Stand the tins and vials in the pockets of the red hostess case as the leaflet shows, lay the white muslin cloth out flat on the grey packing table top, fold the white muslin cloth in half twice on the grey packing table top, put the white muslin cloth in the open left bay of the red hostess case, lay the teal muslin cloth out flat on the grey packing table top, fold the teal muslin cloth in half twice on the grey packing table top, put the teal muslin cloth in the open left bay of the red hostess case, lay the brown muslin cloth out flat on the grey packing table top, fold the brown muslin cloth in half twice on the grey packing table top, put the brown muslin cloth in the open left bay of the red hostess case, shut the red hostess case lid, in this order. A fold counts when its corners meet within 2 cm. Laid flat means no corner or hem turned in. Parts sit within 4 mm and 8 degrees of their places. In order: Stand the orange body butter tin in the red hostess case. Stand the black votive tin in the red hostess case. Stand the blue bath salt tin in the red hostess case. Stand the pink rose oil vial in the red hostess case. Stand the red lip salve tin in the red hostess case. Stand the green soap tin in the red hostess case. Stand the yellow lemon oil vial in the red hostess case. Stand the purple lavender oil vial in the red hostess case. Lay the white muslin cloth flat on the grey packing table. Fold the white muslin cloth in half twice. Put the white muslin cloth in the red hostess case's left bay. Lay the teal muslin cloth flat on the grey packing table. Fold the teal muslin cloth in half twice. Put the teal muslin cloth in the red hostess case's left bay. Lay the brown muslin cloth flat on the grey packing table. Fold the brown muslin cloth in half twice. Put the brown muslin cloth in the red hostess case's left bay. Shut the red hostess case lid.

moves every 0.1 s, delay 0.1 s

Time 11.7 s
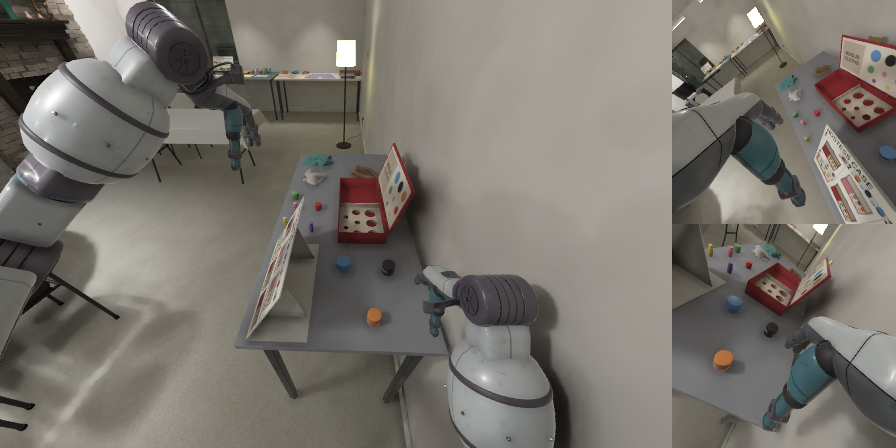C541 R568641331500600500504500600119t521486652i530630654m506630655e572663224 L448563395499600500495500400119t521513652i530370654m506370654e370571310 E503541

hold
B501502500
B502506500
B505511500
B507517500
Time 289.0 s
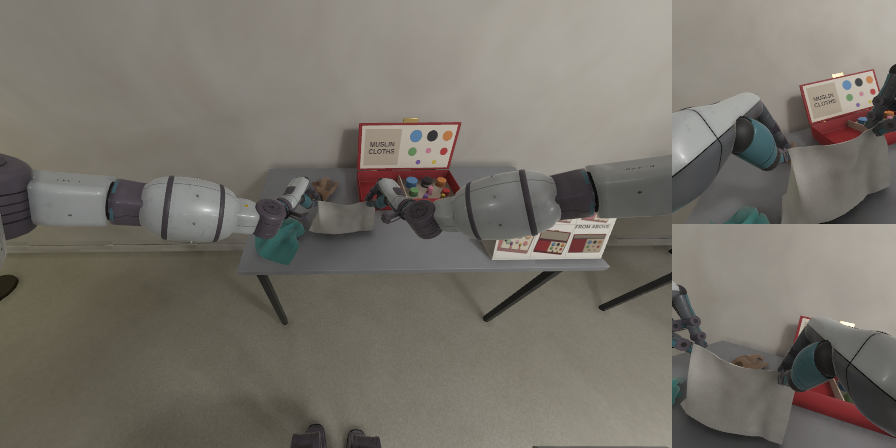C548 R538639404458579546500450587000t519550654i525565655m509556578e642544312 L489638404543578545500550413000t517452653i526439654m509444579e374554316 E500548

Re501503499 L500504496
hold
hold
hold
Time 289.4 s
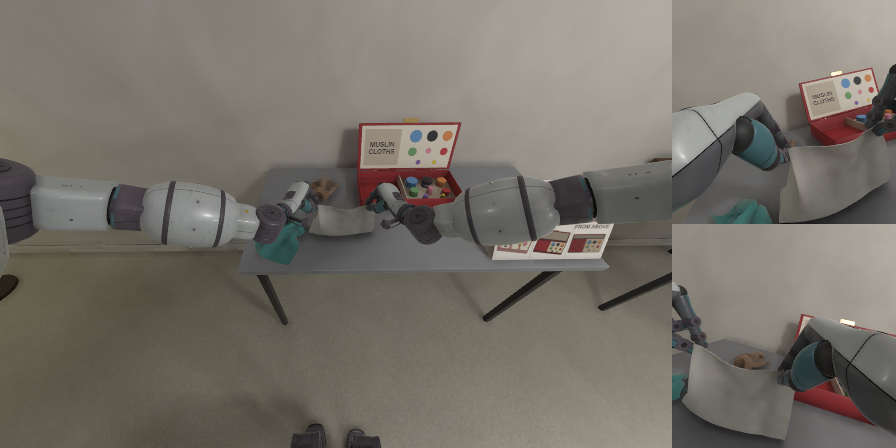C548 R538641402458579546500450587000t519550654i525565655m509556578e643545311 L489640403543578545500550413000t517452653i526439654m509444579e374556315 E500548

hold
hold
R500500500
hold
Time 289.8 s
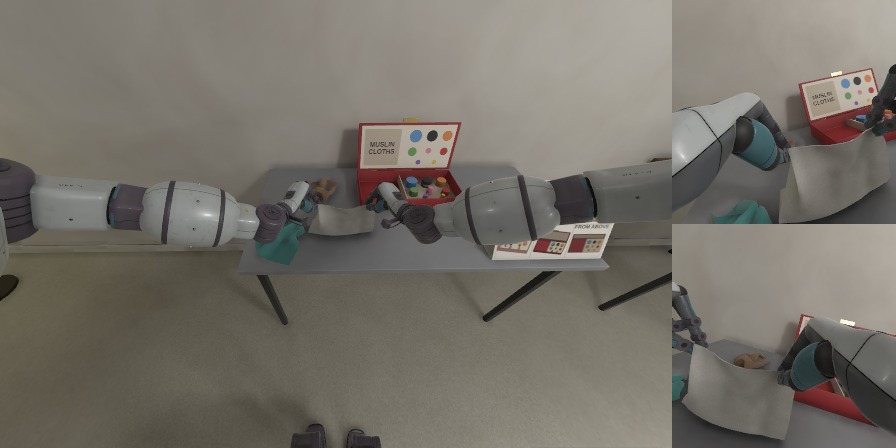C548 R538641402458579546500450587000t519550654i525565655m509556578e643545312 L489640403543578545500550413000t517452653i526439654m509444579e374556315 E500548

hold
hold
hold
hold
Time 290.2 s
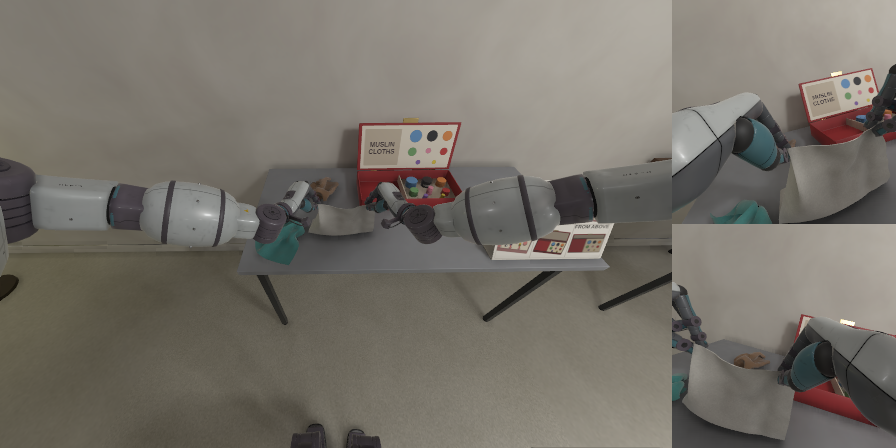C548 R538641402458579546500450587000t519550654i525565655m509556578e643545311 L489640403543578545500550413000t517452653i526439654m509444579e374556315 E500548

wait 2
R500497502 L500498502500499500500
R500495505 L500495505499497501500
R500491508 L500491508499496501500e507489507
R500489511 L500489509498494501500
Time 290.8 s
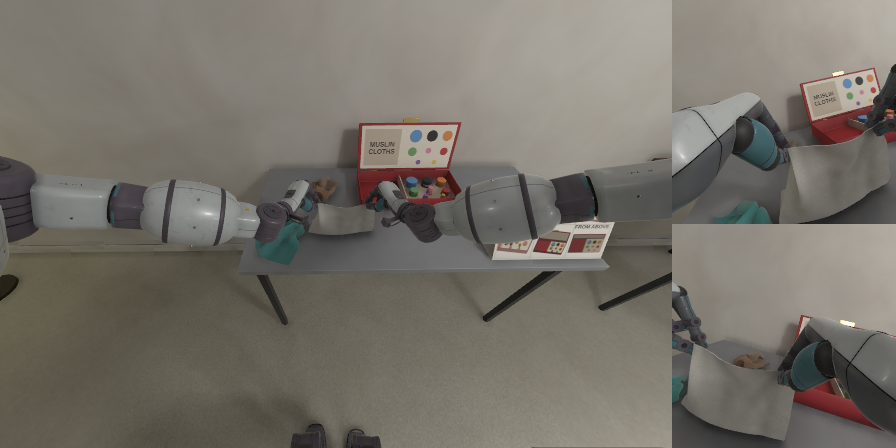C548 R538640403458579546500450587000t519550654i525565655m509556578e643545312 L489639404542579546501550413000t517452653i526439654m509444579e375555316 E500548

R500486513 L500487511497493501500
R500484514 L500485513497492502500
R500482516 L501483514497492502500e512484511
R500483516 L501482515497492501500e513483511
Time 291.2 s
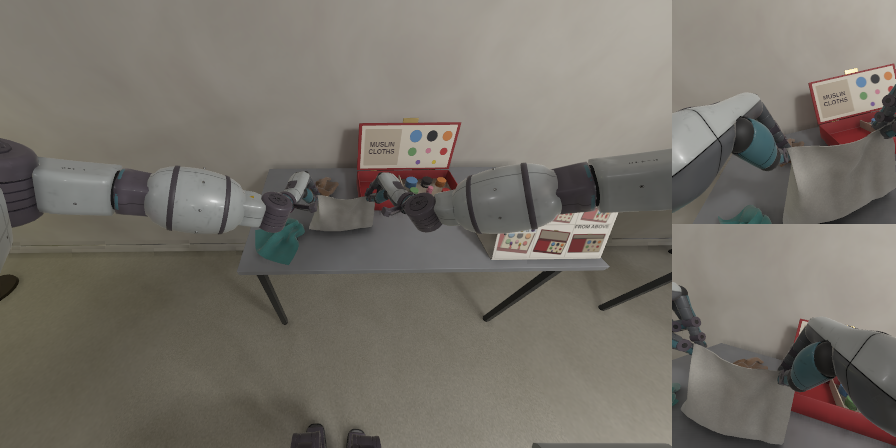C548 R538634409458579546500450587000t519550654i525565655m509556578e642541312 L489634409536581547509547412000t517452653i526439654m509444579e378550320 E500548

R500483515 L500483515497491501500e513484510
R500482515 L500482515498491501500e513485510
R500482515 L500482514497491501500
R500483515 L500483514497492501500
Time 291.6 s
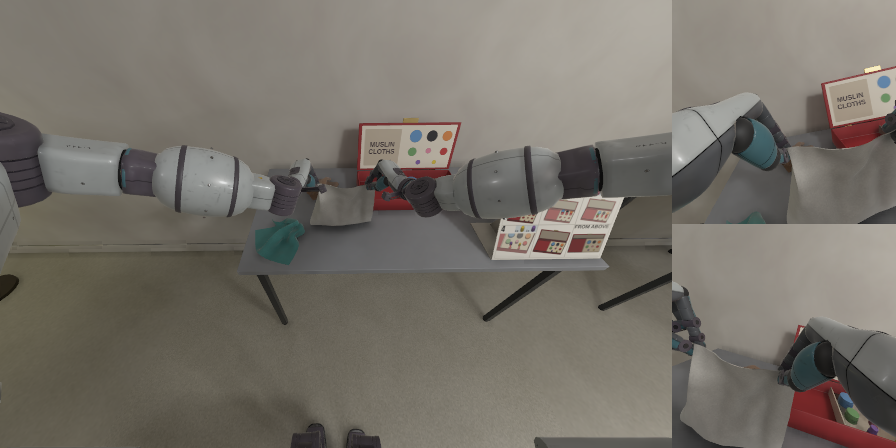C548 R538627416458578545500450587000t519550654i525565655m509556578e640536314 L488627415529583548520544412000t517452653i526439654m509444579e383543324 E500548

R500482515e493483505 L500482515497492501500
R500482515e488476507 L500482515497491501500
R500483515e485473508 L500482515497491500500
R501482515e485472507 L500481516497491500500
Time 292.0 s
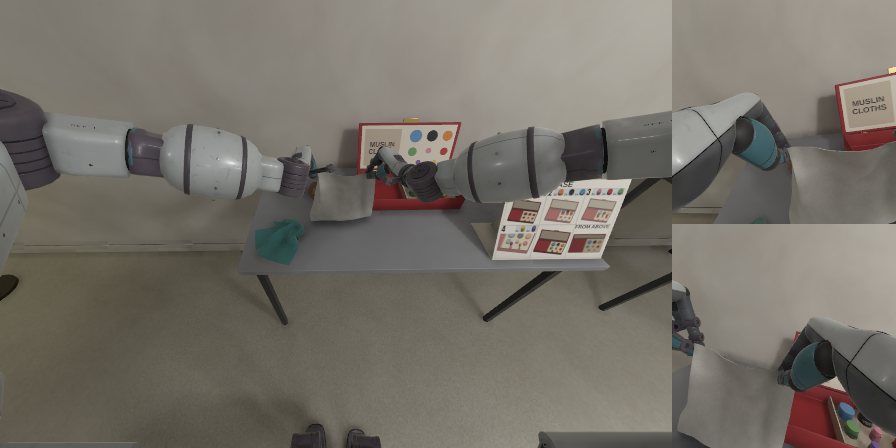C548 R538619422458578545500450587000t519550654i525565655m509556578e637529316 L488619422523585547530540413000t517452653i526439654m509444579e388538327 E500548

R500484514e484474508 L500483515497492500500
R500483515e484475507 L500482515497492500500
R500484513e486478505 L500483513498493500500
R500487511e489483503 L500485511498494500500
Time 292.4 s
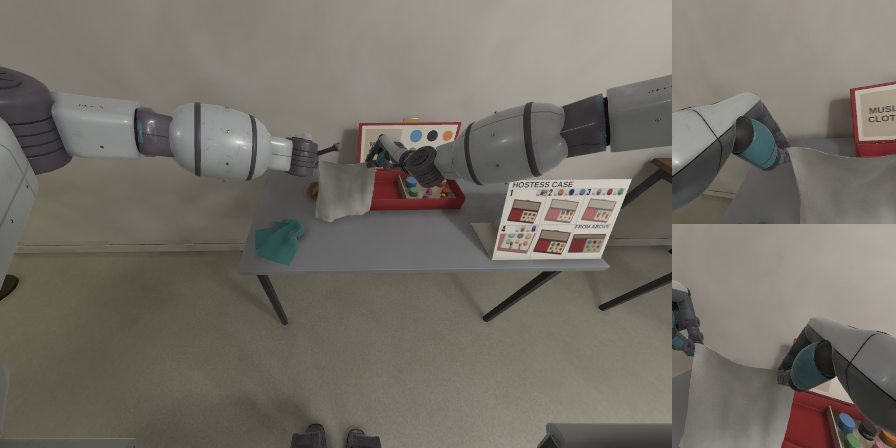C548 R538612428457578546500450587000t519550654i525565655m509556578e631518318 L488612428517587546541536416000t518452653i526439654m509444579e394533330 E500548

R500492507e491489503 L499492507498495501500
R500494505e494492502 L501493505499497500500
R500497502
L499499501500499500500
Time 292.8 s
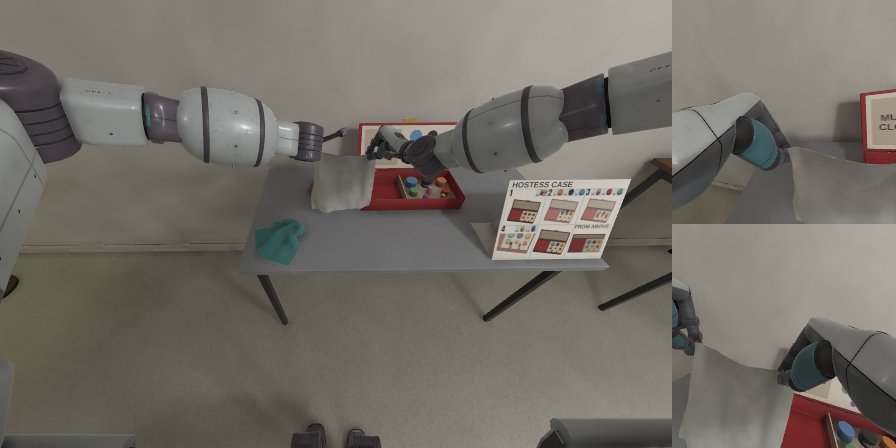C548 R538608432458578546500450586000t519550654i525565655m509556578e627513320 L488607432514588545546534418000t518452653i526439654m509444579e398530332 E500548

hold
L500499500
hold
hold
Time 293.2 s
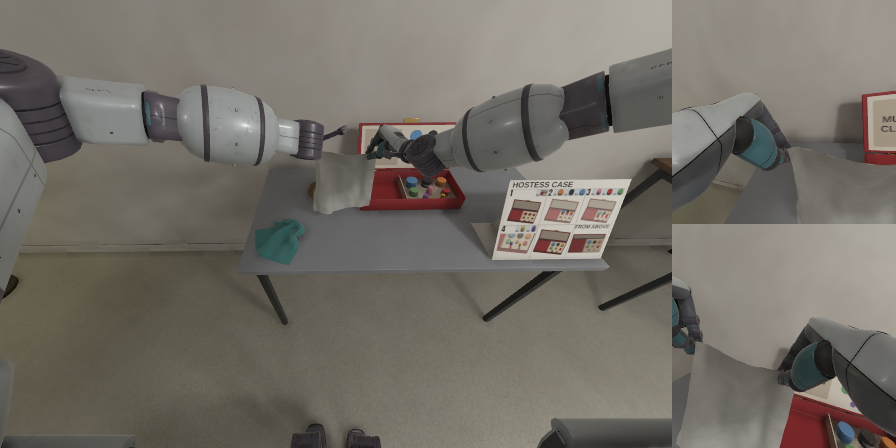C548 R538607432458578546500450586000t519550654i525565655m509556578e627513320 L488607432514588545547534419000t518452653i526439654m509444579e398530332 E500548

hold
hold
hold
hold
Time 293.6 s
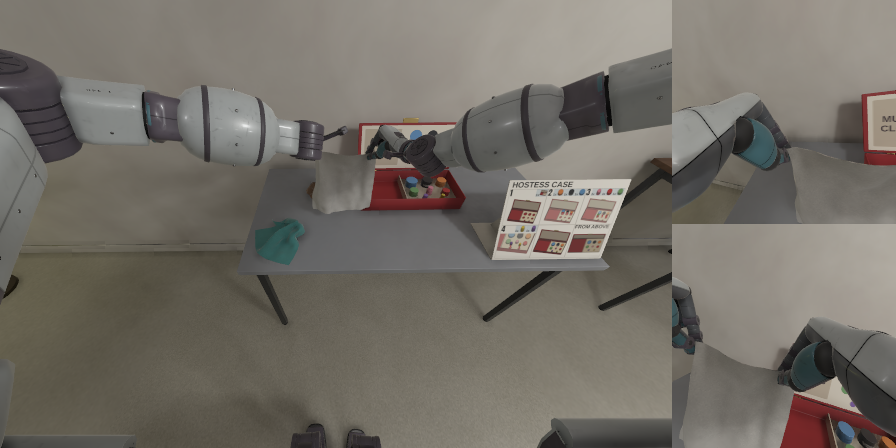C548 R538608432458578546500450586000t519550654i525565655m509556578e627513320 L488607432514588545547534419000t518452653i526439654m509444579e398530332 E500548

hold
hold
hold
hold
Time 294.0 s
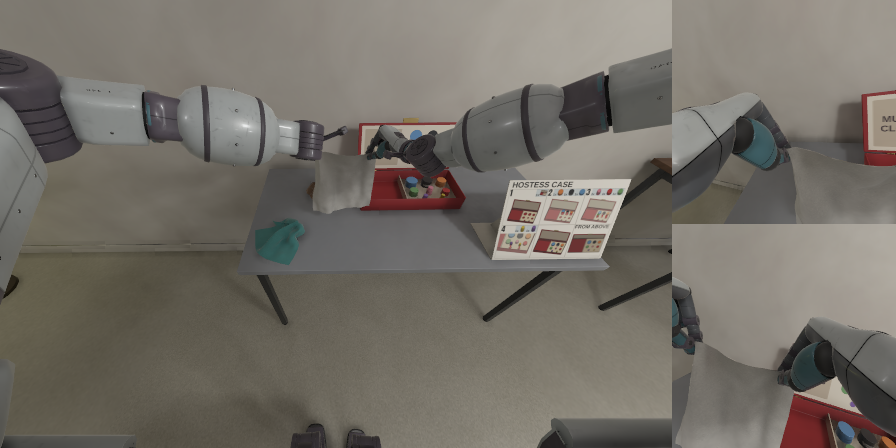C548 R538608432458578546500450586000t519550654i525565655m509556578e627513320 L488607432514588545547534419000t518452653i526439654m509444579e398530332 E500548

hold
hold
hold
hold
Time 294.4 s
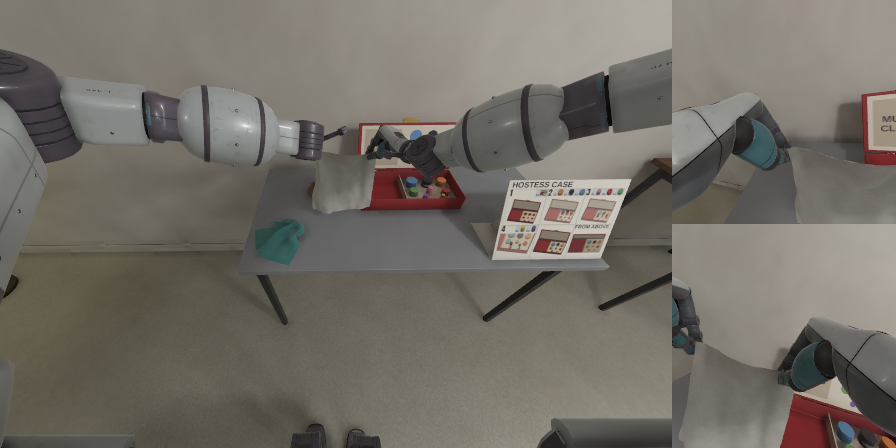C548 R538608432458578546500450586000t519550654i525565655m509556578e627513320 L488607432514588545547534419000t518452653i526439654m509444579e398530332 E500548

hold
hold
hold
hold
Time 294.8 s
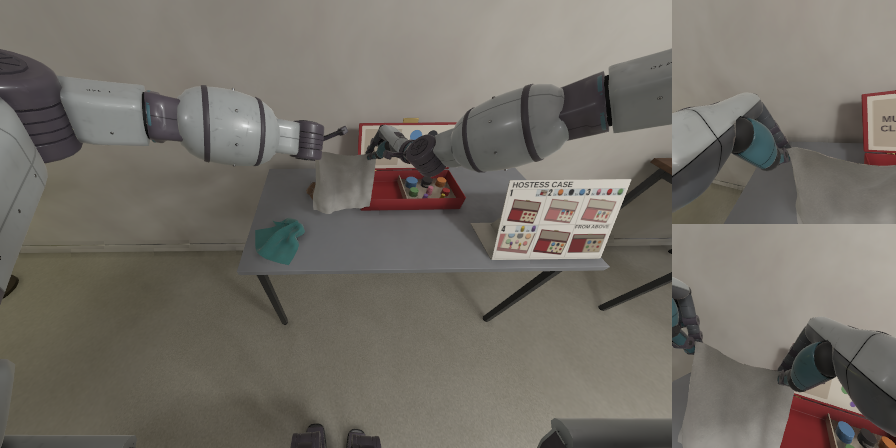C548 R538608432458578546500450586000t519550654i525565655m509556578e627513320 L488607432514588545547534419000t518452653i526439654m509444579e398530332 E500548

hold
L500500501
R500501501 L500501503
R500502501 L501503505
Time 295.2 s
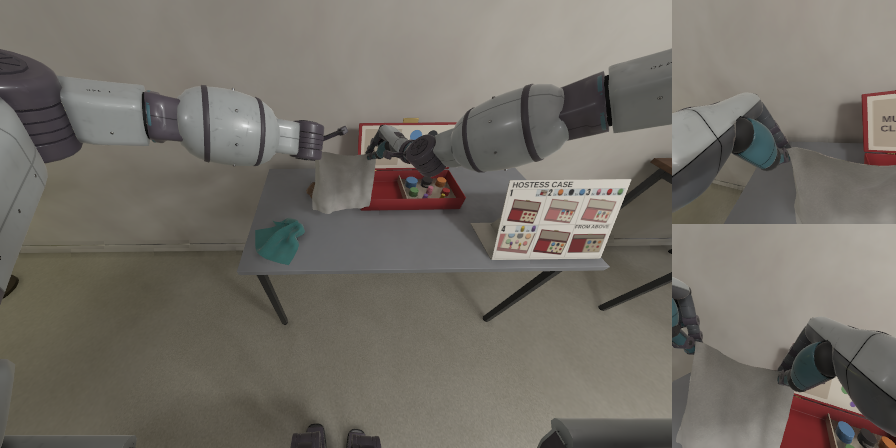C548 R538608432458578546500450586000t519550654i525565655m509556578e627513320 L488607432514588545547534419000t518452653i526439654m509444579e398530332 E500548

R500505501 L501505509
R500506501 L501506512e507502504
R500508501 L501507515e509502505
R500508501 L502507516e509504505
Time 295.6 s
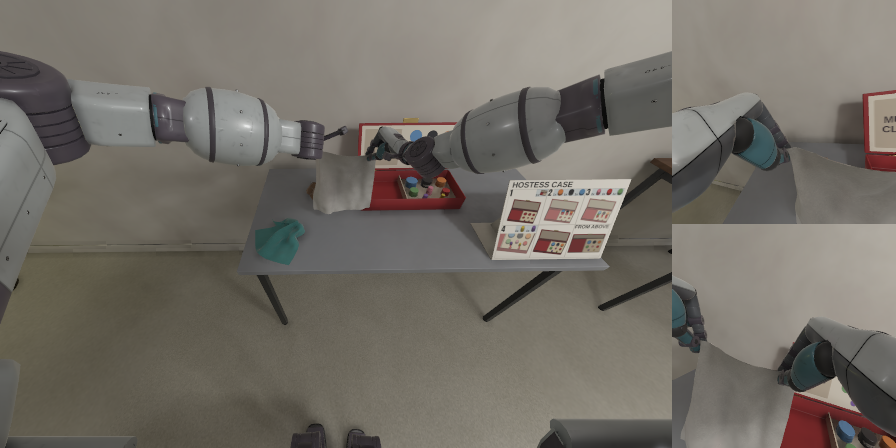C548 R538609433458578546500450586000t519550654i525565655m509556578e627514320 L488609436514588545547534419000t518452653i526439654m509444579e400531333 E500548

R500508501 L501508514e508506504
R500506502 L500506511
R500503502 L500503509
R500503500 L500503505
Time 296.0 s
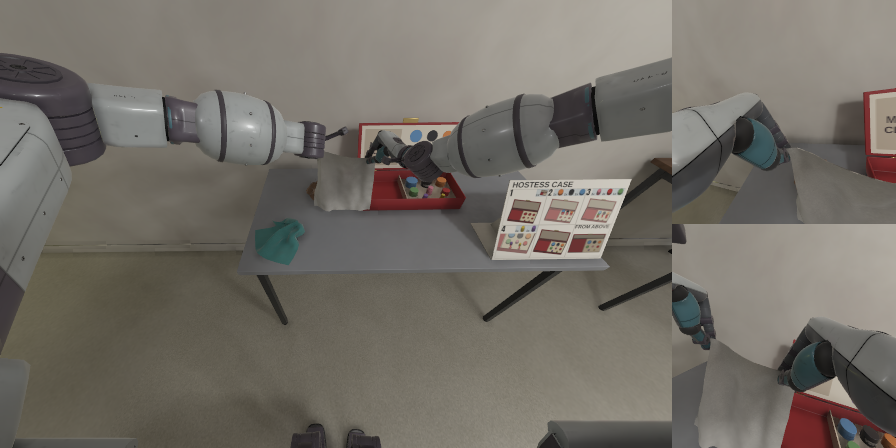C548 R538612433458578546500450586000t519550654i525565655m509556578e627516321 L488612442514588545547534418000t518452653i526439654m509444579e403533335 E500548

L500502502
L500500501
hold
hold
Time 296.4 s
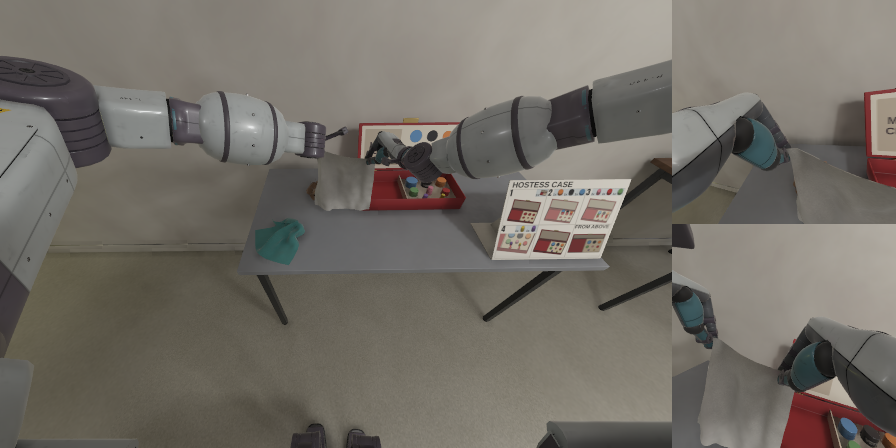C548 R538613433458578546500450586000t519550654i525565655m509556578e627517321 L488612444514588545547534419000t518452653i526439654m509444579e404534335 E500548

hold
hold
R500503500 L500504499
R500507500 L499508497
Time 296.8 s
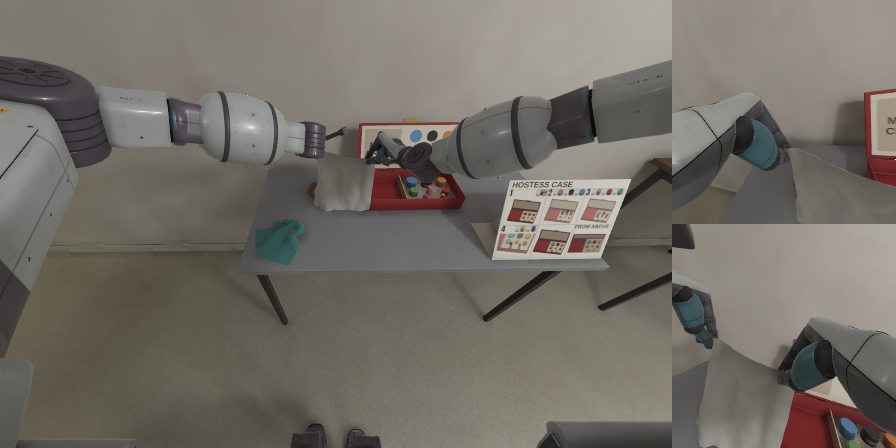C548 R538613433458578546500450586000t519550654i525565655m509556578e627517321 L488613444514588545547534419000t518452653i526439654m509444579e404534336 E500548

R500512498 L499513495
R500515496 L499514493e498505500
R500517493 L499516488e497505499
R500519489e507517498 L499516484e495507498
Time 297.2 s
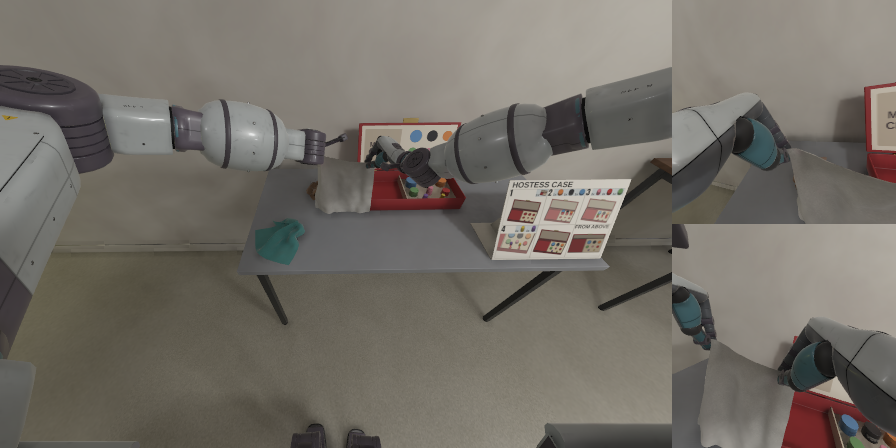C548 R538617433458578546500450586000t519550654i525565655m509556578e627520322 L488617442514588545547534419000t518452653i526439654m509444579e404537335 E500548

R500516486e512521495 L499515481e494506497
R500515483e512518494 L499514479e493506497
R500514483 L500513478e493506497
R499515484e510516494 L499512479e494506497
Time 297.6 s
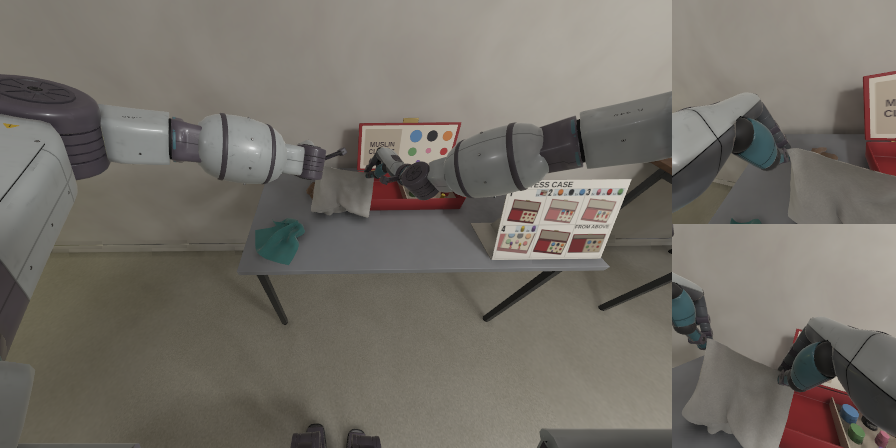C548 R538625427458579546500450587000t519550654i525565655m509556578e631528321 L488624434514588545547534419000t518452653i526439654m509444579e401539334 E500548

R499515484e513522492 L499514479e494506497
R501516483 L499515480e495507498
R501515484 L501515479e496508498
R500515484e509518493 L500514480e496508498
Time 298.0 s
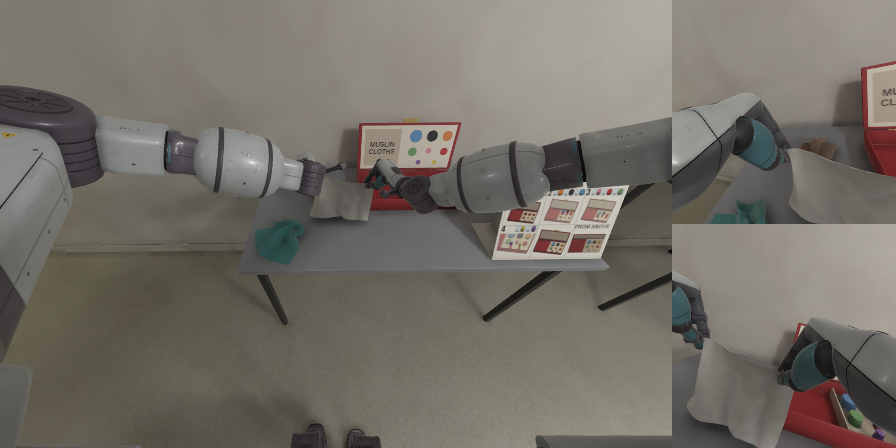C548 R538631419458579546500450587000t519550654i525565655m509556578e635535318 L487629424514588545547534419000t518452653i526439654m509444579e398542333 E500548

R499515483e512523490 L499514480e497508498
R500517483 L499516480e497509498
R501514484 L500515481e497509498
R500515484 L501516480e498509499
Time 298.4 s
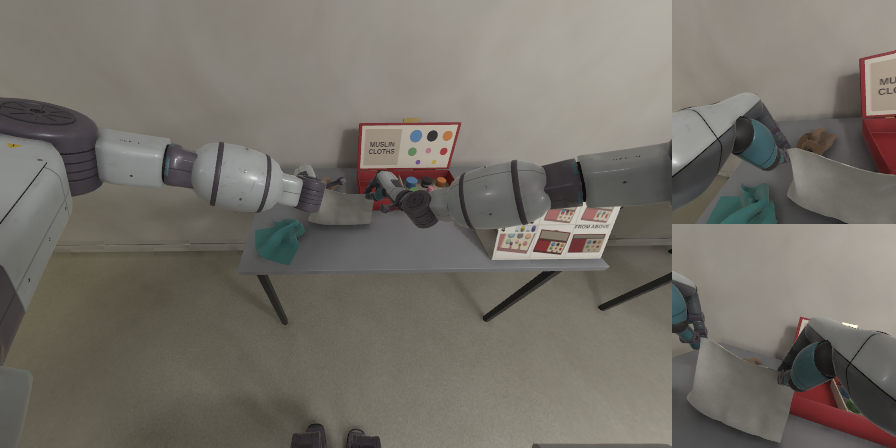C548 R538638412458579546500450587000t519550654i525565655m509556578e639542315 L487636416514588545547534419000t518452653i526439654m509444579e396546332 E500548

R499517484 L500517480e499510499
R499516484e507519492 L500516481e499510499
R500514485e510523488 L500516482
R501517483 L501518481
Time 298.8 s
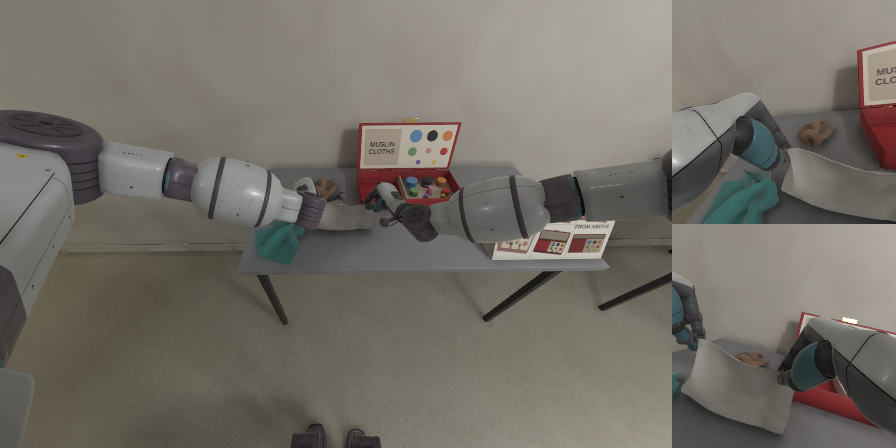C548 R538644406458579546500450587000t519550654i525565655m509556578e641548313 L487641408514588545547534419000t518452653i526439654m509444579e395549331 E500548

R500516484 L501517482
R500516484 L499517483
R500517485 L499518483
R500516485 L500518483e498519497
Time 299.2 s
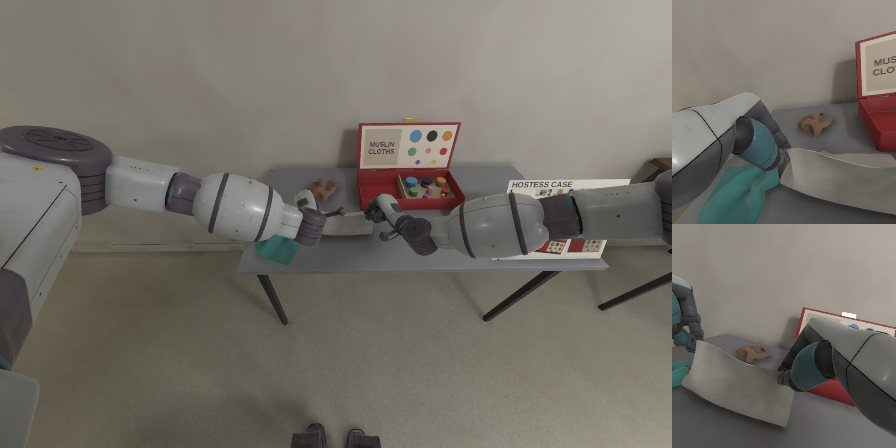C548 R538651399458579546500450587000t519550654i525565655m509556578e643555310 L487650399514588545547534418000t518452653i526439654m509444579e395555331 E500548

R500514487 L500516485e495523494
R500512489i505472488e503513494 L500513488e496520494
R499506493e505514491 L500508492
R500506494e504512492 L500506494
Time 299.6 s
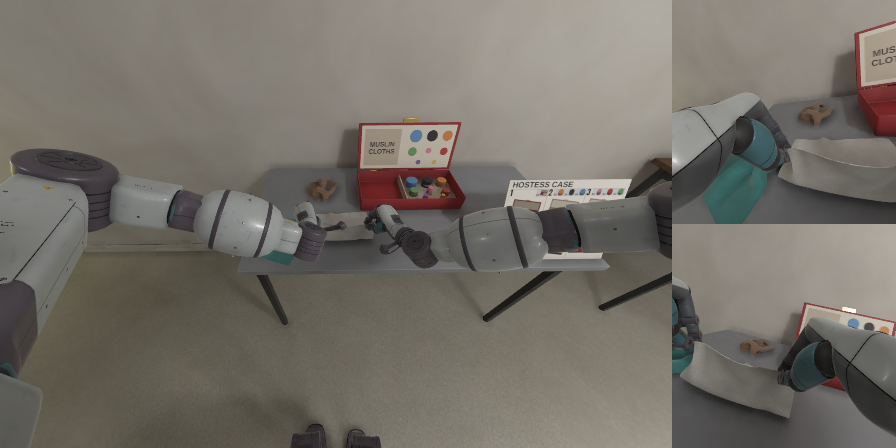C548 R538657393458579546500450586000t520550654i525566655m509556578e644560308 L487656393514588545547534419000t518452653i526439654m509444579e393563328 E500548

R501504497 L500505496
hold
R500500500
hold
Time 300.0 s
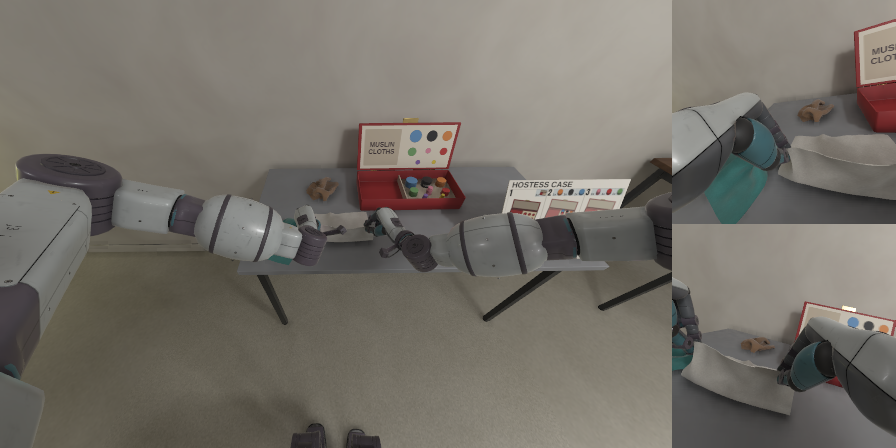C548 R538659391458579546500450587000t520550654i526566655m509556578e645563306 L487658391514588545547534418000t518452653i526439654m509444579e393565328 E500548

hold
hold
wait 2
R500502498 L500502498
R500504496 L500504495
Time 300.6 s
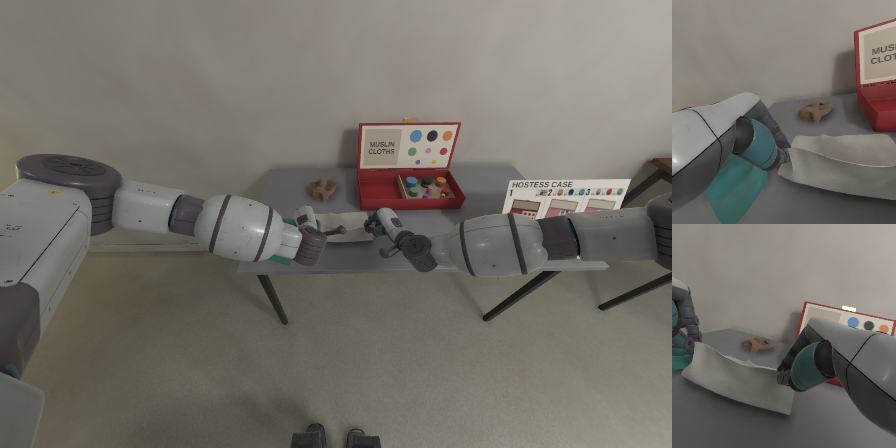C548 R538659391458579545500450587000t520550654i526566655m509556578e645563306 L487658391514588545547534418000t518452653i526439654m509444579e393565328 E500548

R500507493 L500507492
R500509490 L500508490
R500512488 L500511487
R500512487 L500512485e502509500
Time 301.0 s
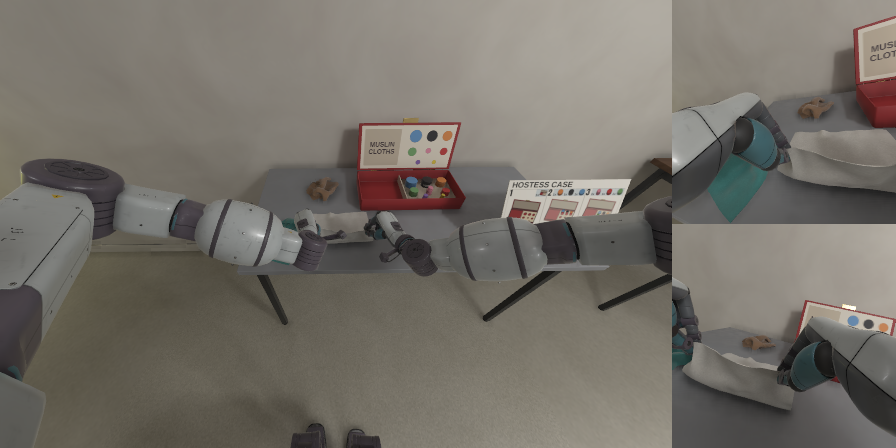C548 R538661389458579546500450587000t520550654i526566655m509556578e646565305 L487660389514588545547534418000t518452653i526439654m509444579e393567327 E500548

R500513486 L500513485e502510499
R500514486 L500513485500500501500e498517494
R499512487 L500513485e495523489
R499513486 L500514484
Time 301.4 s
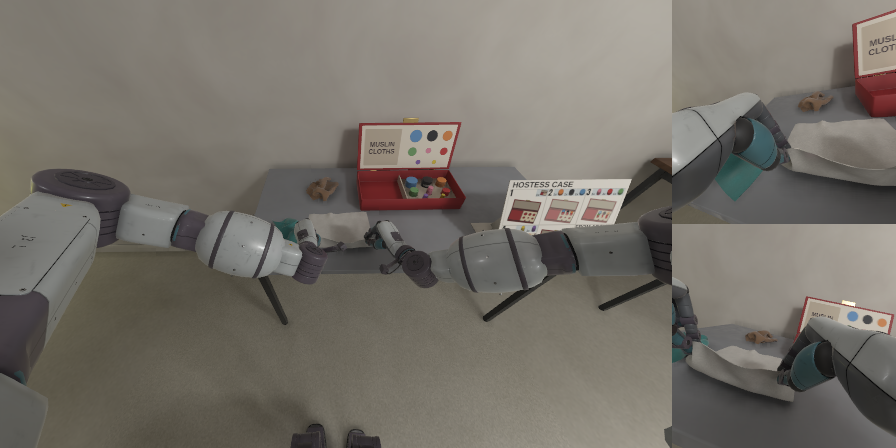C548 R538666383458579545500450587000t520550654i526566655m509556578e646569303 L487665382514588545547534418000t518452653i526439654m509444579e393572326 E500548

R500513486 L500513485
R500513486 L500513485
R500514485 L500514484
R500513486 L500513485
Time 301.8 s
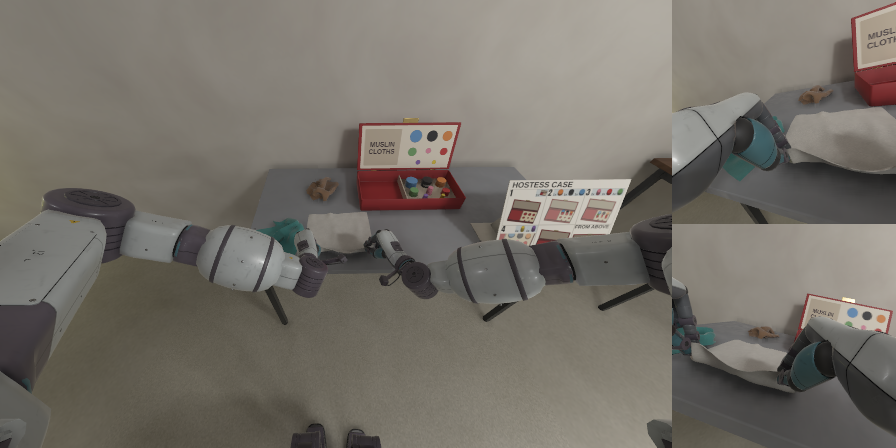C548 R538672376458579545500450587000t520550654i526566655m509556578e646573302 L487671375514588545547534418000t518452653i526439654m509444579e392579323 E500548

R500511488e503514490 L500511487e502508499
R500509490e504514488 L500509489e503506499
R500506492 L501506492e500508496
R500503496 L501504495e497510494
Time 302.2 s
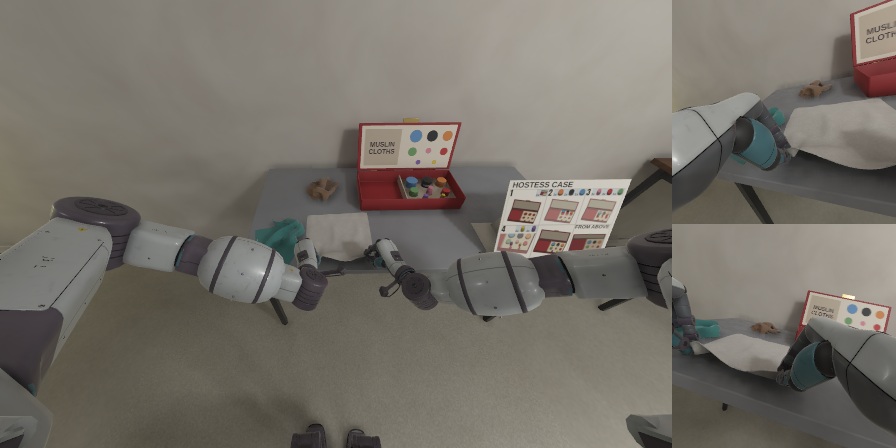C548 R538677371459579545500450587000t520550654i526566655m509556578e647578299 L487676369514588545547534418000t518452653i526439654m509444579e393583321 E500548

R500503498 L500503497
hold
hold
hold
